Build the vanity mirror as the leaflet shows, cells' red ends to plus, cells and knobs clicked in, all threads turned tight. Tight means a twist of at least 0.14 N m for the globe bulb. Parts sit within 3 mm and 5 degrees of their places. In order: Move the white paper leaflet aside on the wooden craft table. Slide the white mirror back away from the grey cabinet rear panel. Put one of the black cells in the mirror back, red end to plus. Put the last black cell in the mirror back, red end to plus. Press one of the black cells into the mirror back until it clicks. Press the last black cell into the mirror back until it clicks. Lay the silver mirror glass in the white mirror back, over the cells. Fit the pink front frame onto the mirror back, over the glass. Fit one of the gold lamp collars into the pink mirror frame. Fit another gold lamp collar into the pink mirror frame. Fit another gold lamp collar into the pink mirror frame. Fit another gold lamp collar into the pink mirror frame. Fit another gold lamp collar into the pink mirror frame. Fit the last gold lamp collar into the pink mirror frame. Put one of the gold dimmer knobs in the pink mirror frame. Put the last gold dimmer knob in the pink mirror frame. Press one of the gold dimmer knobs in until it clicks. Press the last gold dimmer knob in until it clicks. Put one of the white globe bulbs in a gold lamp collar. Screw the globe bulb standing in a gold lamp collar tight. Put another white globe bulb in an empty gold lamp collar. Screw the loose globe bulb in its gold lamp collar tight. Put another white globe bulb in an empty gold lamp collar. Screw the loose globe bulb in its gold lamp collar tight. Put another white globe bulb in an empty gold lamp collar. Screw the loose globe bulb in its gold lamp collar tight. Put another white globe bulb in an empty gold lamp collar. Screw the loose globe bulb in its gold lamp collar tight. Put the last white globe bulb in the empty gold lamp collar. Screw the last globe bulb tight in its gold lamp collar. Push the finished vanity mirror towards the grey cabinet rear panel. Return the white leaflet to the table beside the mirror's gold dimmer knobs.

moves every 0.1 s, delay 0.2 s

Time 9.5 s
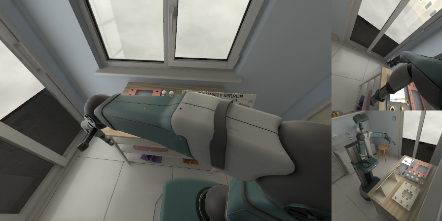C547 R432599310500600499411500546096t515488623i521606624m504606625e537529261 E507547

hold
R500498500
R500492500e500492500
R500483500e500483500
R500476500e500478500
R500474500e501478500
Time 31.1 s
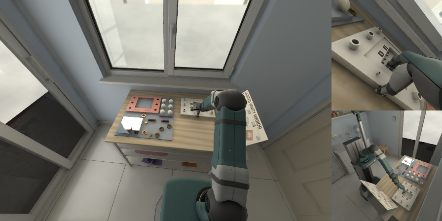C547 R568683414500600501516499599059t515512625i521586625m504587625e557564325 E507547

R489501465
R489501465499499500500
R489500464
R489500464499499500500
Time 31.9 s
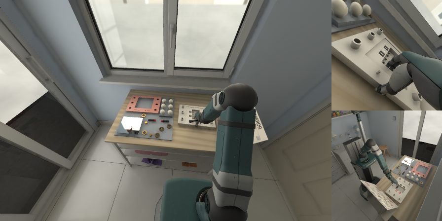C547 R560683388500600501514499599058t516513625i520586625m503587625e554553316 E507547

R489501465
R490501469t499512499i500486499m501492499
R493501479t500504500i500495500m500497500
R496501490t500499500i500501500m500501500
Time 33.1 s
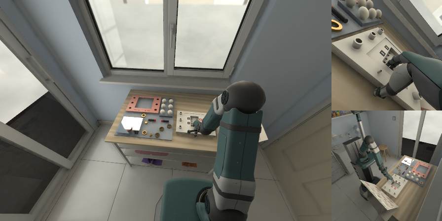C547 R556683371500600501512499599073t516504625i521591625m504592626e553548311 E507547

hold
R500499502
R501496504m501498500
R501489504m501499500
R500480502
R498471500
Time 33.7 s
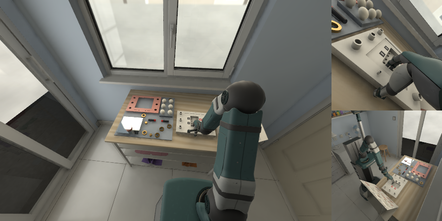C547 R556681372500600500512500599072t515503625i521590625m504590626e553547310 E507547

R496466499500499500500
R494466499500498500500
R494469500m499500500
R496480500
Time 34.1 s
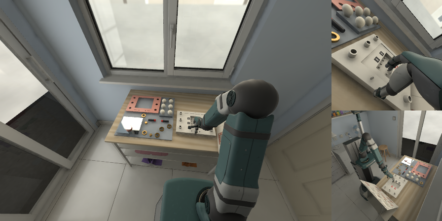C547 R555669372500600501511499599072t515503625i521590625m505590626e551539299 E507547

hold
hold
hold
hold
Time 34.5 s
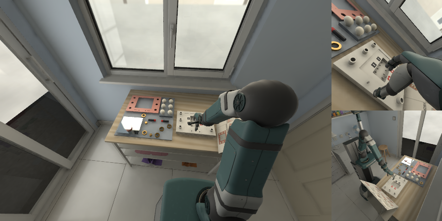C547 R553663372500600501510499600072t515503625i521590625m504590626e550537294 E507547

B500500503
B500500510
B500500518
B500500525
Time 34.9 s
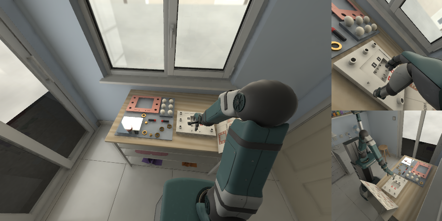C547 R553663372499600501510499600072t515503625i521590625m504590626e550537294 E507547

B500500531
B500500538
R499500500 B500500544
B500500551
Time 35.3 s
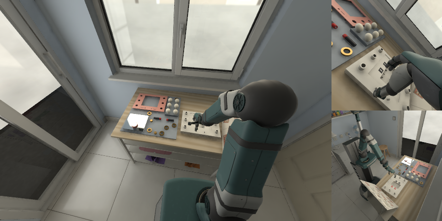C547 R553663372499600501510499600072t515503625i521590625m504590626e550537294 E507547

B500500556
B500500561
B500500566
R499500500500499500500 B500500571
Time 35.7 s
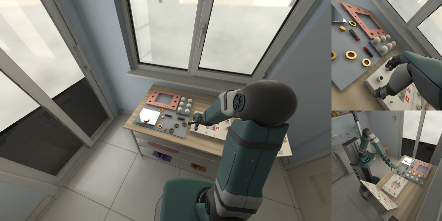C547 R553663372499600501510499600072t515503625i521590625m504590626e551537294 E507547

B500500575
B500500578
R500500500500500500500 B500500581
B500500583
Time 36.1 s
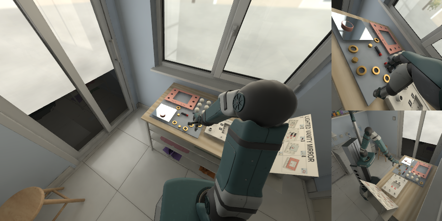C547 R553663372500600501509499600072t515503625i521590625m504590626e550537294 E507547

B500500585
B500500587
B500500587
B500500586
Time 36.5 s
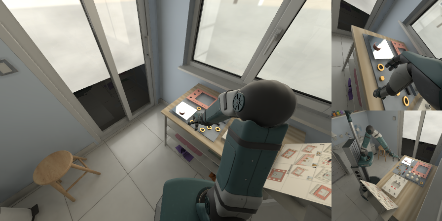C547 R553663372500600501509499600072t515503625i521590625m504590626e550537294 E507547

B500500586
B500500584
B500500583
B500500580
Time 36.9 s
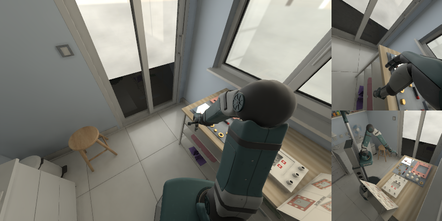C547 R553663372500600501509499600072t515503625i521590625m504590626e550537294 E507547

B500500577
B500500574
B500500569
B500500564
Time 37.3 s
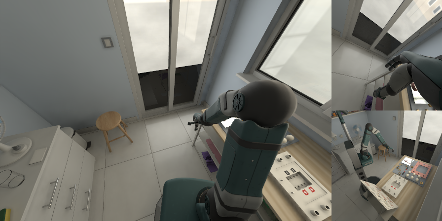C547 R553663372500600501509499600072t515503625i521590625m504590626e550537294 E507547

B500500560
B500500554
R501500500 B500500548
B500500542
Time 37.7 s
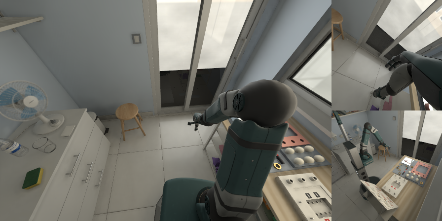C547 R553663372500600501509499600072t515503625i521590625m504590626e550537295 E507547

B500500535
B500500528
B500500522
B500500515
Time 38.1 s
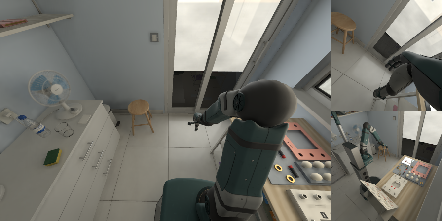C547 R553663372500600501509499600072t515503625i521590625m504590626e550537295 E507547

R501499500 B500500508
B503500502
B512500501
B525500503
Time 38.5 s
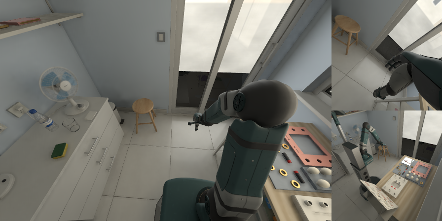C547 R553662372500600501509499600072t515503625i521590625m504590626e550537295 E507547

B537500506
B547501508
B555501509
B561501509
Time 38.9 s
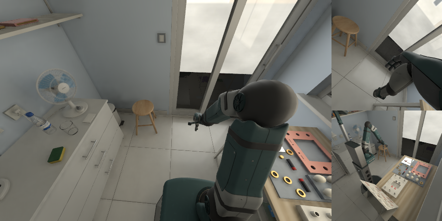C547 R553662372500600501509499600072t515503625i521590625m504590626e550537295 E507547

B565501509
B567501510
B565501509
B561500508
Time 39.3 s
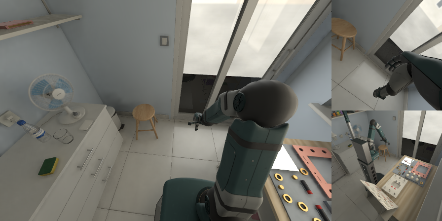C547 R553663372500600501509499600072t515503625i521590625m504590626e550537294 E507547

R500500499 B555500507
B546500508
B536500507
B525500504
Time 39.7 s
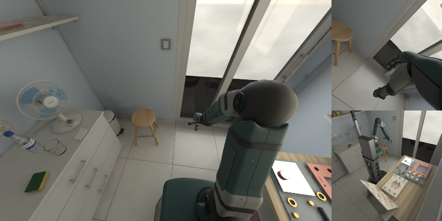C547 R553663372500600500509500600072t515503625i521590625m504590626e550537294 E507547

B512500502
hold
hold
B500500500 E497500
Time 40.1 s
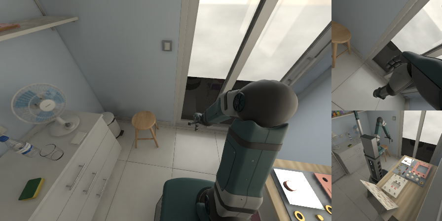C547 R553663372500600500509500600072t515503625i521590625m504590626e550537294 E507547

E483501
E459502
E429504
E399505
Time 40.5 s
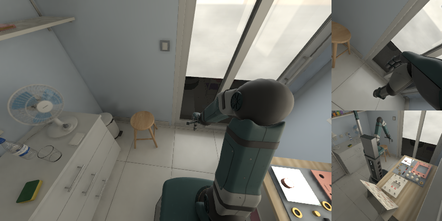C547 R545663375500600501503499600072t515503625i521590625m504590626e546537297 E503547

E373506
E352507
E339508
E333508
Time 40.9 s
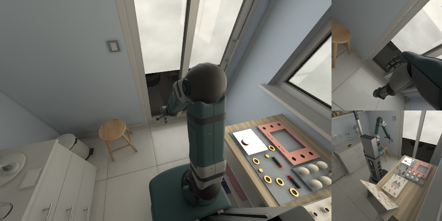C549 R472662380500600500456499590072t515503625i521590625m504590626e510536312 E476549

E336508
E346508
E364507
E387506
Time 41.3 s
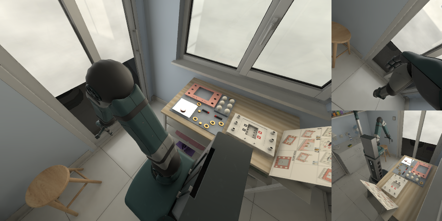C551 R384662328499600500409499540072t515503625i521590625m504590626e456536300 E435551

E417504
E450502
hold
hold
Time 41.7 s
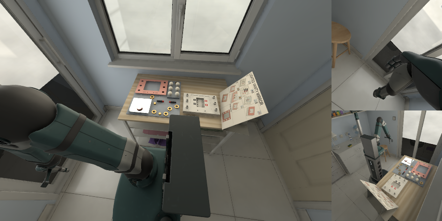C552 R355661272499600500400499499072t515503625i521590625m504590626e433535276 E411552

hold
hold
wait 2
R497500518500504500500t500503500i500496500m500495500
R494500538500509500500t500510500i500488500m500488500
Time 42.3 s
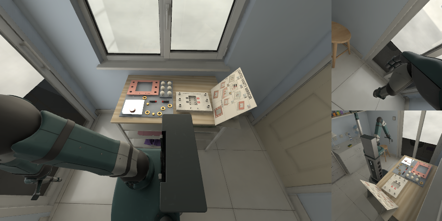C552 R354661269499600500400499497072t515503625i521590625m504590626e432535275 E410552

R493500555500513500500t500510500i500488500m500488500
R495501564500515500500t500510500i500488500m500488500
R498500569500516500500t500509500i500488500m500488500
R502500571501516501500t500509500i500495500m500494500
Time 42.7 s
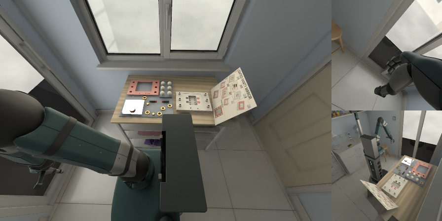C552 R352661286499600500401499512052t515512625i521579625m504578626e430536282 E410552

R507500572501516501500t500510500i500495500m500495500
R511500571501516500500t500503499i500495499m500497499
R515500571501515500500t500504500i500497500m500498500
R520500570501515500500t500506499i500497499m500498499
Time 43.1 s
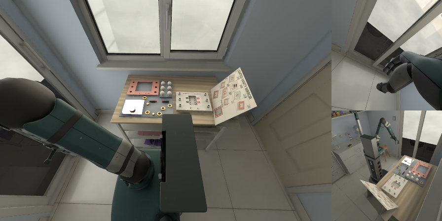C552 R353661314499600500406499534032t515523625i521570626m504569626e430538292 E410552

R524500568501515500500t501513497i500494498m500496498
R527500567501515500500t500501500i500501500m500501500
R531500566501515500500t500496501
R535500564501515500500
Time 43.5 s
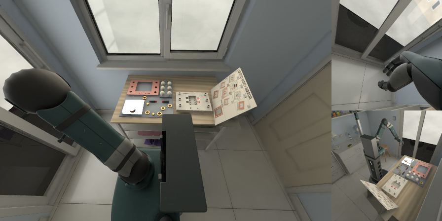C552 R360662341499600500416499554018t516531623i521564624m504566624e433539301 E410552

R539500561501515500500
R542500559501515500500
R545500556501515500500
R547500554501515500500
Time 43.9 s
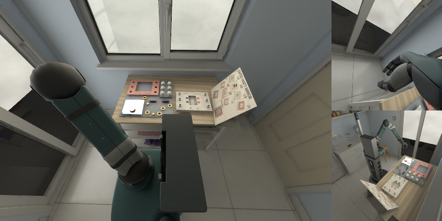C552 R374662367499600501430498571027t515526625i521568625m504568625e437541311 E410552

R551501551501514500500
R553500549501514500500
R556500546501514500500
R558500543501514500500
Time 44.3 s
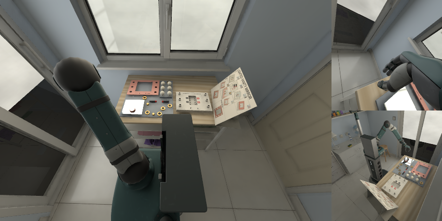C552 R396662391499600502449498586028t515525625i521568625m504568625e444543319 E410552

R561500540501514500500
R563500537500514500500
R564500533500514499500
R565500530501513499500
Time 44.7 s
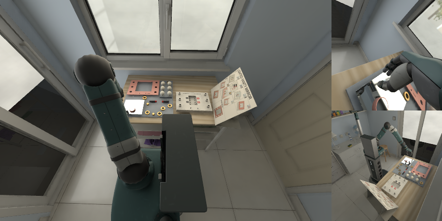C552 R416662406499600503465497594028t515525625i521568625m504568625e453544325 E410552

R567500526501513500500
R568500523501514500500
R568500519500513500500
R566501515500512499500
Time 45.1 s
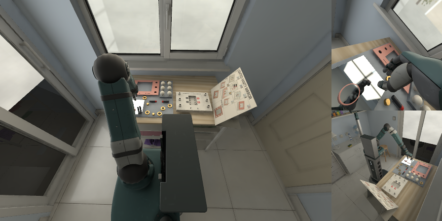C552 R443662418499600503484497599028t515525625i521568625m504568625e462546330 E410552

R555500511501510499500
R541500507501507500500
R523500503500504500500
hold
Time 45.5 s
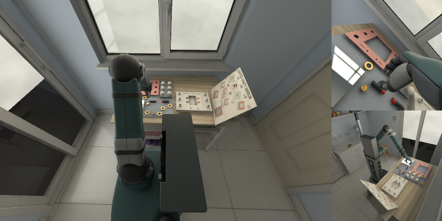C552 R466662424500600503500497600028t515525625i521568625m504568625e471547332 E410552

hold
hold
R501517500
R500534500
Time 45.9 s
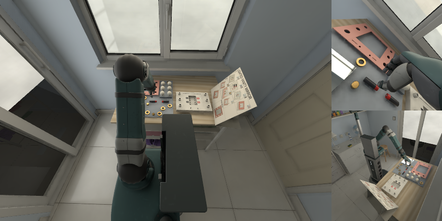C552 R470662425500600503503497600028t515525625i521568625m504568625e472548332 E410552

R500538500500499499500
R499531500t500506500i500496500m500495500
R500524500501500500500
R500520500t500506500i500496500m500495500
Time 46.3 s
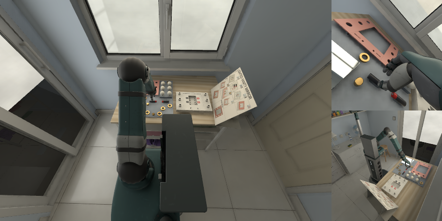C552 R470676424501600503502497600026t515526625i521567625m504567625e472555340 E410552

R500512500t500505500i500496500m500495500
Rt500505500i500496500m500495500
Rt500500499i500496500m501500500
Rt500504498i500499499m500498499
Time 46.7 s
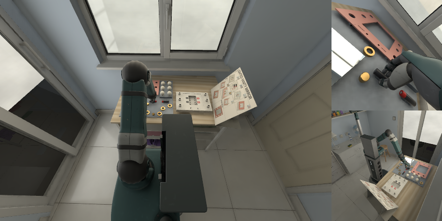C552 R470682425501600504502496600015t515532625i521563625m504562626e472558343 E410552

Rt501511496i500495498m500496498
Rt501518495i500491497m500494498
Rt502519494i500489496m501493497
hold
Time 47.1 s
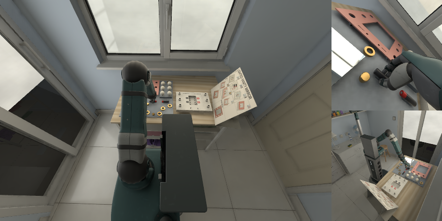C552 R470682425501600504502496600013t516533624i521561625m504561625e472558343 E410552

Rt501517494
R500499500i499490497m500493497
R500498500
R500497500
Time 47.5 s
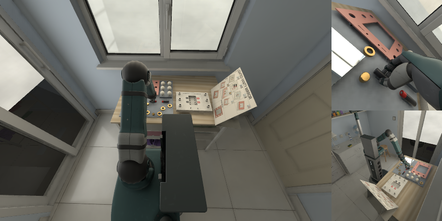C552 R470682425501600504502496600012t516534624i522561625m505561625e472558343 E410552

R500496500
R500488500
R500478501501500500500
R500469507506500500500
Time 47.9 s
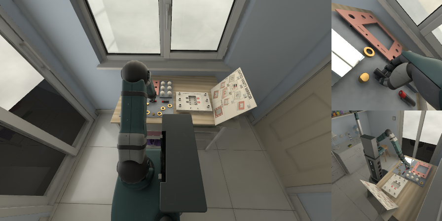C552 R470680425501600504502496600012t516534624i521561625m504561625e472557341 E410552

R500465513511500500500
R500468517515500500500
R500476517515500500500
R500488510509500500500
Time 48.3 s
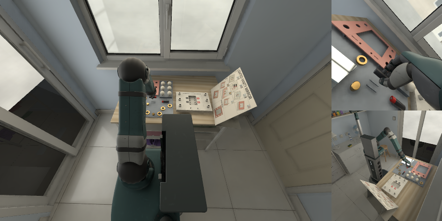C552 R470667429501599515502485599012t516534624i521561625m504561625e472551336 E410552

R500496503
R500499500
hold
hold
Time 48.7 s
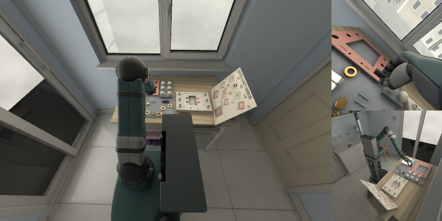C552 R470662433501597526502474597012t516534624i521561625m504561625e472551336 E410552

B495500500
B486500499
B475500499
B465500499
B455500498
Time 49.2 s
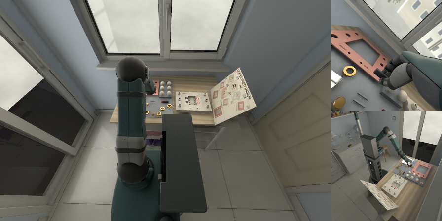C552 R471662433501597526502474597012t516534624i521561625m504561625e474551336 E410552

B448500498
B441500497
B436500497
B432500497
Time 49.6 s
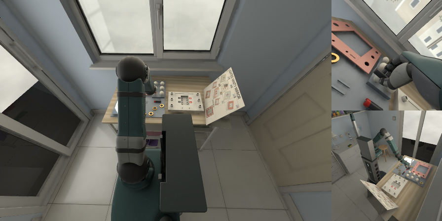C552 R471662433501597526502474597012t516534624i521561625m504561625e475551336 E410552

B431500497
B431500497
B433500497
B436500497
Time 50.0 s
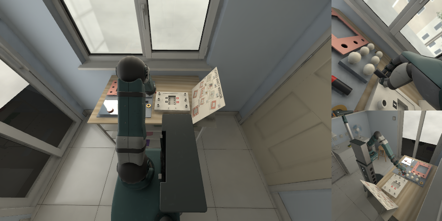C552 R470662433501597526502474597012t516534624i521561625m504561625e475551336 E410552

B441500497
B447500498
B454500498
B463500499
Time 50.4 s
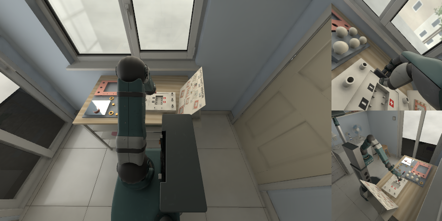C552 R470662433501597526502474597012t516534624i521561625m504561625e474551336 E410552

B473500499
B484500499
hold
hold
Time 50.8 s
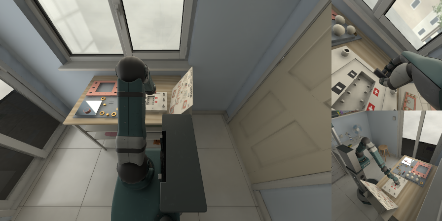C552 R470662433501597526502474597012t516534624i521561625m504561625e472551336 E410552

Rt502517494i499489496
hold
hold
hold
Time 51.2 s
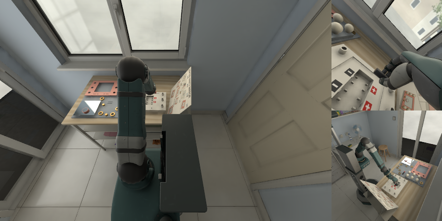C552 R470662433501597526502474597012t516534624i521561625m504561625e472551336 E410552

R499502500
R493512500500499500500
R486523500500497500500
R482529499500497500500
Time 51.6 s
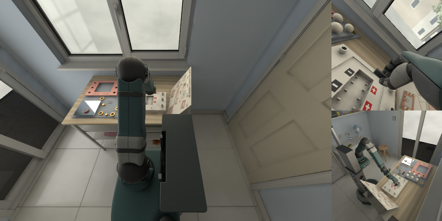C552 R470663433501597526502474597012t516534624i521561625m504561625e471552337 E410552

R482530499501497500500
R487525499
R493520500500499500500
R497515500
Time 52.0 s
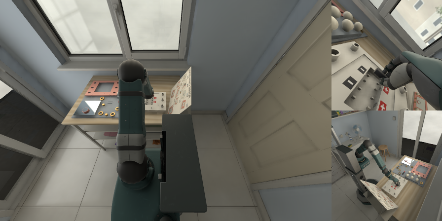C552 R463675433500597526498474597012t516534624i521561625m504561625e468559343 E410552

R499512500t501513496i500492497m500495498
R500507500t500504499i500497499m500498499
Rt500499500i500501500m500501500
Rt500497500i500503500m500503500
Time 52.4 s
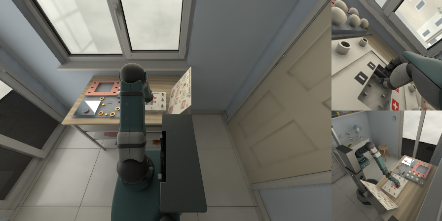C552 R462681433499597526497474597012t516534624i521561625m504561625e468562346 E410552

Rt500497500i500504500m500504500
hold
hold
Rt500498500i500499500
